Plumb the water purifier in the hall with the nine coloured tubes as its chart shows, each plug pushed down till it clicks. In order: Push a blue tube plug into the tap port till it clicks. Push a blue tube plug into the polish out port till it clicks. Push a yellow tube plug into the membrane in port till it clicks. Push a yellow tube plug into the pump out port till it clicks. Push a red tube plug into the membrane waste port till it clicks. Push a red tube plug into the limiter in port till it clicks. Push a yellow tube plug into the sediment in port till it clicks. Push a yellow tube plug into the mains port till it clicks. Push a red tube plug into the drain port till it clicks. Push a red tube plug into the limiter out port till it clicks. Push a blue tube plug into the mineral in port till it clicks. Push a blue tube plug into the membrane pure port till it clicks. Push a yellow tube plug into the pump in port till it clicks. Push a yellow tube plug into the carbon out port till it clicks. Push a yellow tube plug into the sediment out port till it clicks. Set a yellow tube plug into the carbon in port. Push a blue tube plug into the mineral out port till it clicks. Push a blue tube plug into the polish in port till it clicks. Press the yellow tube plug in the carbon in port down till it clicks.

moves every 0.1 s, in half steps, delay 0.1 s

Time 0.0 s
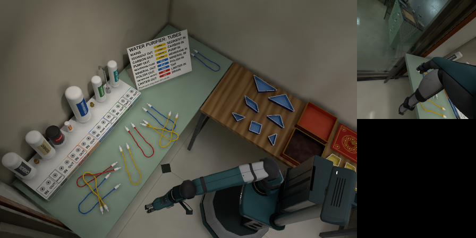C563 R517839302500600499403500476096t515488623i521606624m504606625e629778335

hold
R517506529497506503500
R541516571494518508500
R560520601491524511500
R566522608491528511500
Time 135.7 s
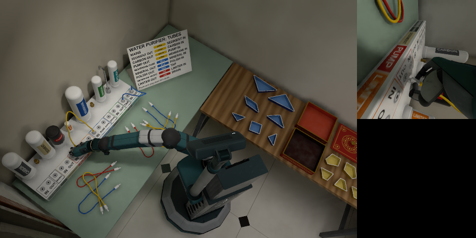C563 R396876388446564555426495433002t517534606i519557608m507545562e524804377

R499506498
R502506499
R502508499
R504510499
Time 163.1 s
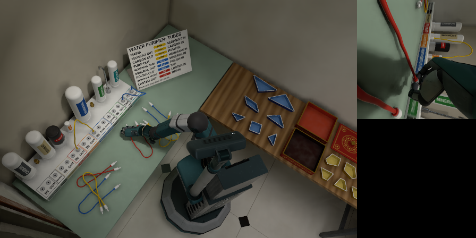C563 R464887427463563568409487462000t518533607i518558608m506533591e554780388

R504434501519500544500
R504426499522498548500
R504418499525500551500
R502410499529500552500
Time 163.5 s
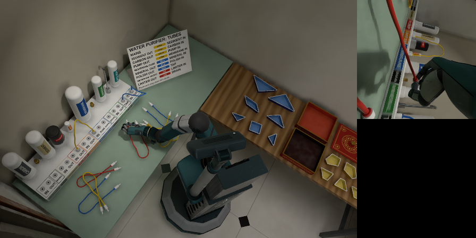C563 R465871427446538575417464458000t518533607i518558608m506533591e555779388

R501406502531500551500
R500398500533502549500
R500388500533504543500
R500378500535508536500
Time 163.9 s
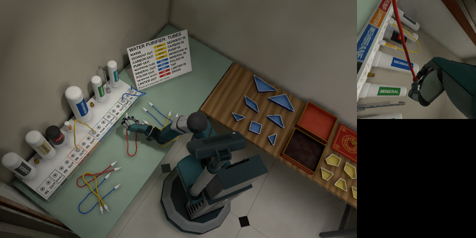C563 R465849427439500580432448448000t518533607i518558608m506533591e553780388

R498368501536510531500
R498362499529510527500
R498366499521506523500
R499414498510504514500
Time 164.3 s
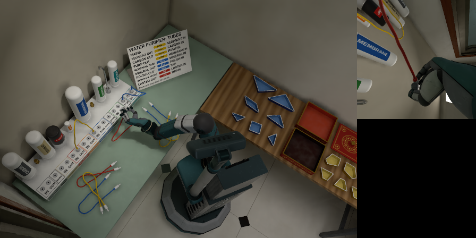C563 R465819427448470580440447440000t518533607i518558608m506533591e560776386

hold
R499498498
hold
hold
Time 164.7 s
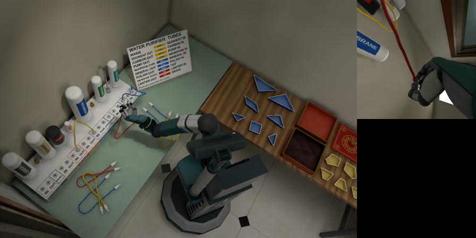C563 R465812427450466579441446439000t518533607i518558608m506533591e565774384

R501438498502498506500
R503376495501498512500
R510348491500496515500
R510354483499494513500
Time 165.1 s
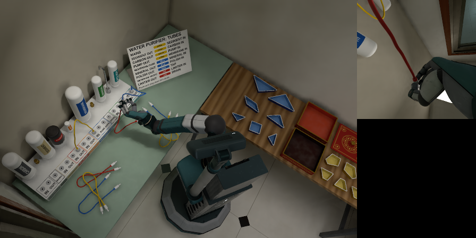C563 R466791426451461578446443438000t519533607i518558608m506533591e576771380

R512366461500492508500
R517390437501486504500
R523456414497478503500
R527528405488470503500
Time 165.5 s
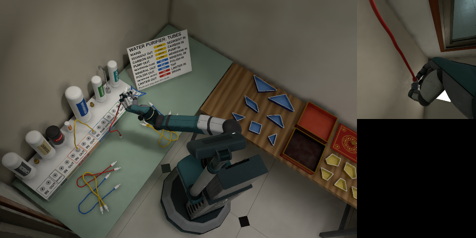C563 R468769416447459574453441434000t519533607i518558608m506533591e588769375

R518586424478466504500
R506612455470464504500
R493608483463464502500
R486588502459466501500
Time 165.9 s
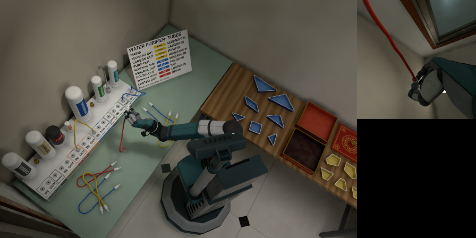C563 R470787403430470565471428437000t519533607i518558608m506533591e590769375

R476568519457468502500
R465558529454470501500
R459552532452470501500
R462546534450470500500
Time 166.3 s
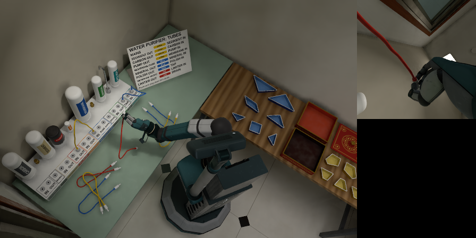C563 R464802406416489554485410458000t519533607i518558608m506533591e578770377

R467546530449472498500
R476546524449474498500
R483546520451474495500
R485546519448476492500
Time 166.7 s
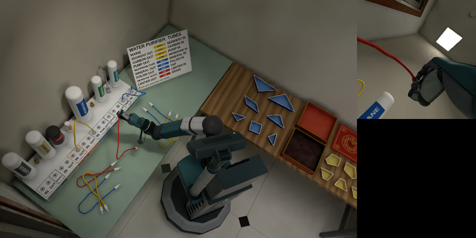C563 R457814411406509533489401496000t519533607i518558608m506533591e568773381

R487544518447480488500
R488544516446482486500
R489542513446484484500
R487544514447488482500
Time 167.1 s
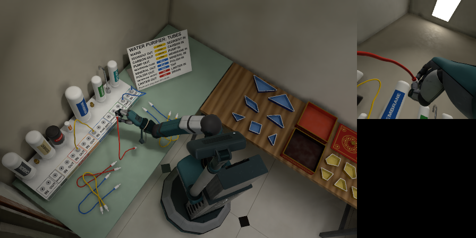C563 R453825414404527512479408533000t519533607i518558608m506533590e568773382

R488546516447490482500m500501501
R487550514446494480500m500502502
R487554514445496476500m500502503
R489556513447500474500m499503504
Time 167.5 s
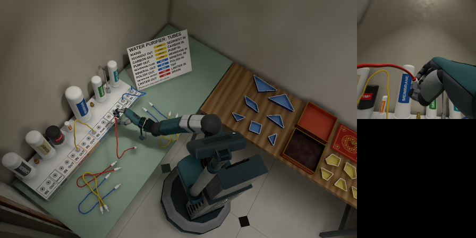C563 R451834415408540496466428560000t519533607i518558608m506533590e568773383

R489556513448502471500m499503505
R489560512449506467500
R487562512450508464500
R485566515455510465500
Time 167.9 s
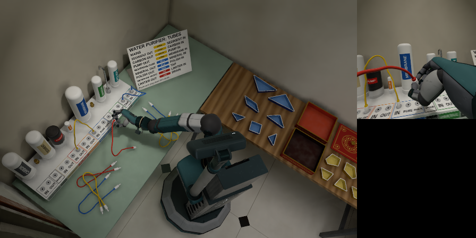C563 R448848417418554479456465583000t519533607i518558608m505534592e567773383

R474570524461512472500
R457572533469512478500
R438566545480510487500
R426558553488508493500
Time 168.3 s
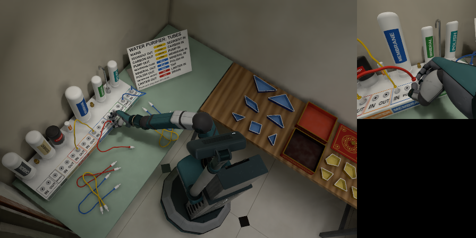C563 R439865423427561470461498592000t519533607i518558608m505534592e554780389

R431550549495506497500
R447542540
R474524524
R493508510
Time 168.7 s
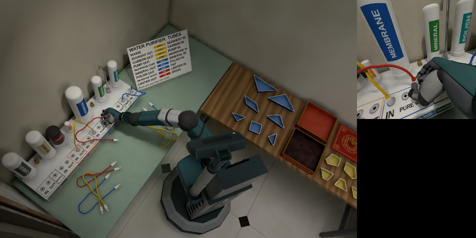C563 R427874431427562470463501593000t519533607i518558608m505534592e543789394

hold
hold
hold
hold
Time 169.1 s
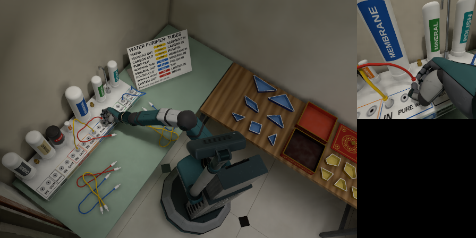C563 R428874431427562471463500593000t519533607i518558608m505534592e542789395

hold
hold
hold
R498510499
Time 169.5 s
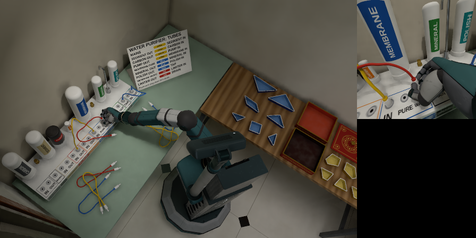C563 R428874431427562471463500593000t519533607i518558608m505534592e542789395

R497518497
R497514497
hold
hold
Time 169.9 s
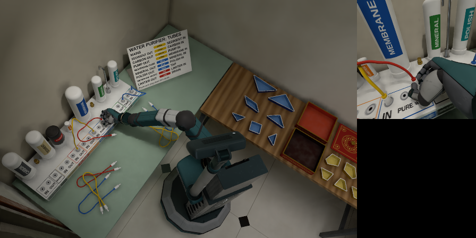C563 R427876431427561471463500593000t519533607i518558608m505534592e541790395

hold
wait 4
R500502500
R498502501
R498504501
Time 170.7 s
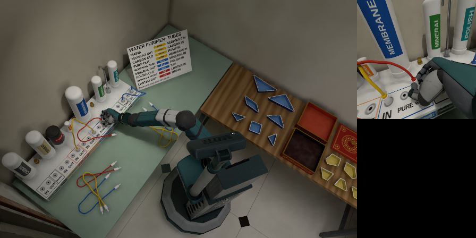C563 R427876431427561471463500593000t519533607i518558608m505534592e541790395

R500504500
R500506500
R500508500
R502510499
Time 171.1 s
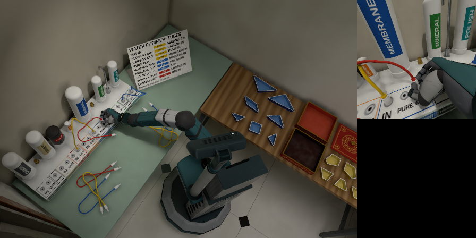C563 R427877431427561471463500593000t519533607i518558608m505534592e541790395

R502512499
R504512499501500502500
R508512498504500505500
R510512499504500505500
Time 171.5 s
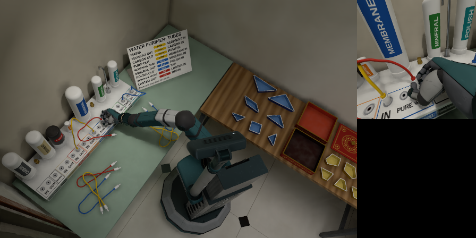C563 R427877431425560471463498593000t521533607i518558608m505535593e540791395

R511514501504500505500
Rm501498497
Rm501498496
R504512499m500499497
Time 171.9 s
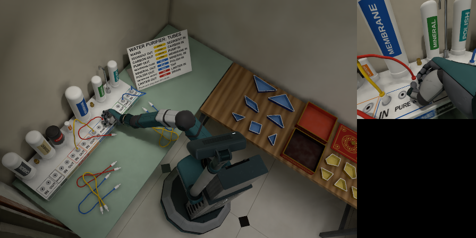C563 R428877431424558473463495593000t522533607i518558607m506534592e540791396

hold
Rm500500501
hold
hold
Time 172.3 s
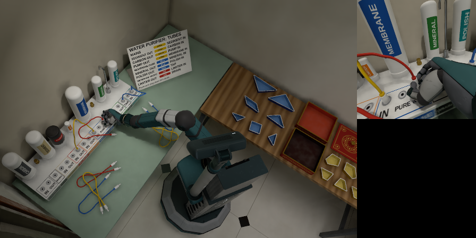C563 R428877431424558473463495593000t522533607i518558608m506533591e540791396

hold
R504506499
R504500499
R502494499
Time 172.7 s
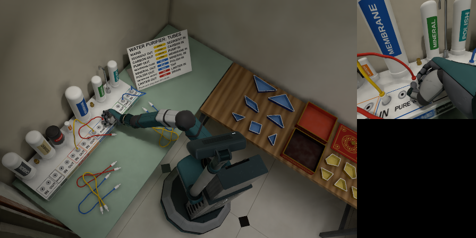C563 R429877431424559473463495593000t522533607i518558608m506533591e541790395

R500488500
hold
Rm499501500
hold
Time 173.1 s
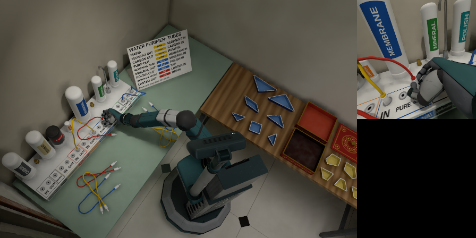C563 R429876431424559472463496593000t521533607i518558608m506533591e542790395

Rm499502500
hold
Rm500500501
hold
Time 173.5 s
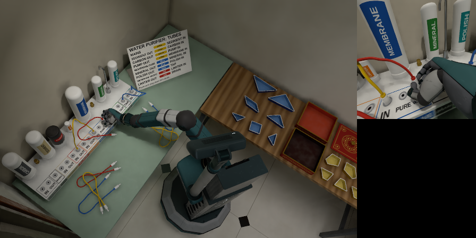C563 R429876431424559472463496593000t521533607i518558608m505534591e542790395

hold
R493502498
R487504498m501500500
R489504497
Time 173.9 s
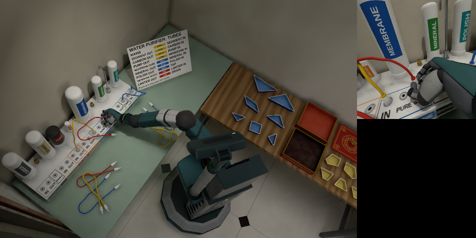C563 R428876431424559472463496593000t521533607i518558608m505533591e541790395

R496500499500500500500
hold
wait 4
R502502499
R502504499
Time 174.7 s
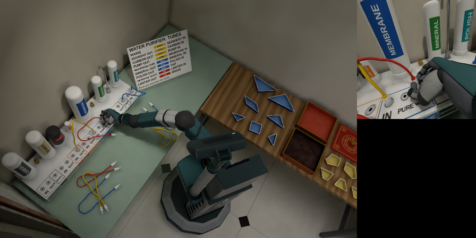C563 R427876431424559472462496593000t521533607i518558608m506533591e540791395

R500504500
R500504500
R500506500
R502506499
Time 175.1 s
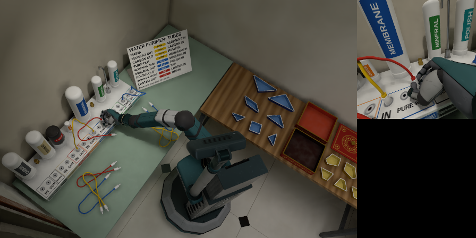C563 R427877431424559472462496593000t521533607i518558608m506533591e540791395

R502508499
R502510499
hold
hold
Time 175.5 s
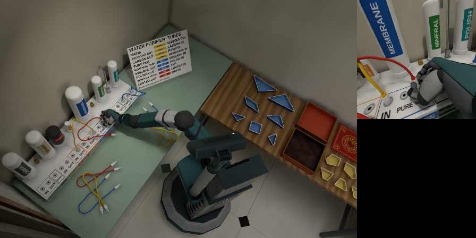C563 R427877431424558472463495593000t521533607i518558608m506533591e540791396

hold
hold
hold
R499506498
R499504498
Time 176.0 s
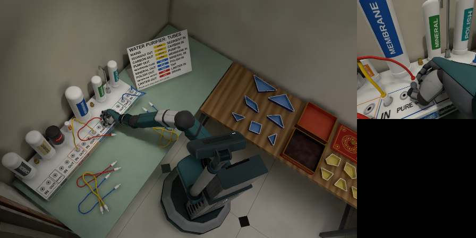C563 R427877431424558472463495593000t521533607i518558608m506533591e540791395

R498504501
hold
R499504498
R503504495
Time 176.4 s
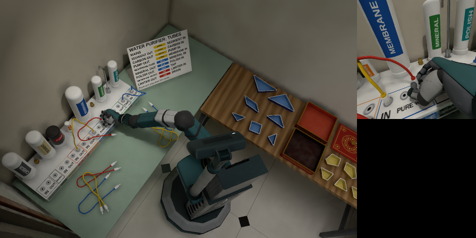C563 R426878431424559472462496593000t521533607i518558608m506533591e539792396

hold
R504504499
R502506501
hold
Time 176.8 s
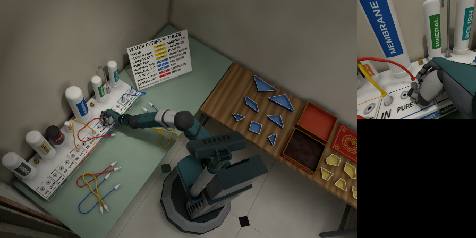C563 R426878431424559472462495593000t520534607i518558608m506533591e539791395

hold
hold
hold
R502506499
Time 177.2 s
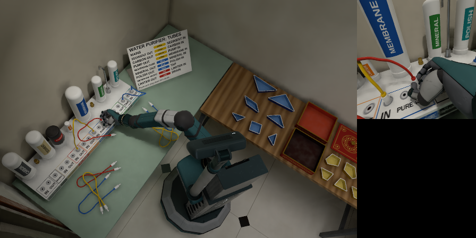C563 R426878431424559472462495593000t520534607i518558608m506533591e539792396

hold
hold
R504506499508496500500
R506506498517494501500
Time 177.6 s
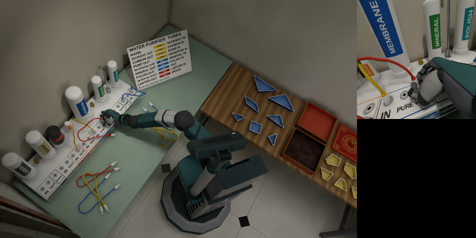C563 R426878431424559472462495592000t520534607i518558608m506533591e539792396

R508506500515494500500m499500500
R511506501507496496500
R511506501505498495500
R509506502505498495500
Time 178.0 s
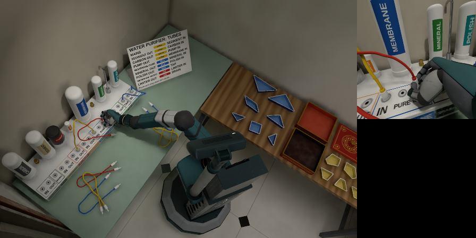C563 R427878431425562475459487590000t521533607i518558608m506533591e539791396

R507506502
hold
hold
R504504501
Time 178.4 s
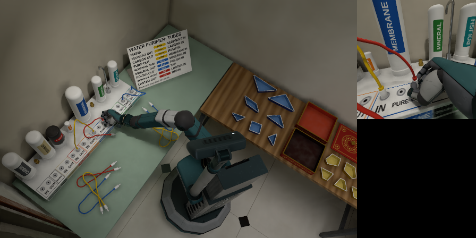C563 R428879431426563475458486589000t521533607i518558608m505533591e540791396

hold
hold
hold
hold
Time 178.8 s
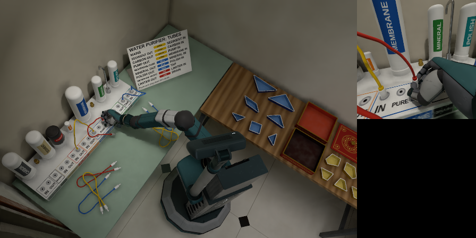C563 R428879431426563475458486590000t521533607i518558608m505533591e540791396

R504510499504498501500t497504498i501497498m501508486
R503518497507498502500t498511495i502491495m501509482
R503522497t499517491i503485491m501507484
R502524499t499518490i503483490m500502493
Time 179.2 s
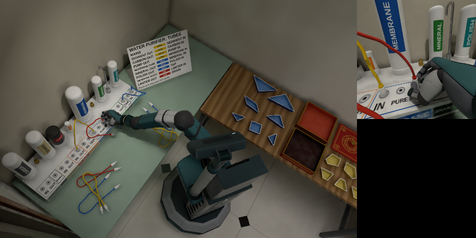C563 R428880431426563476457482589001t521534607i519559608m506541574e539792396

R502524499t499518490m500500497
R502524501m500500497
Rm500500497
Rt498517490m500500497
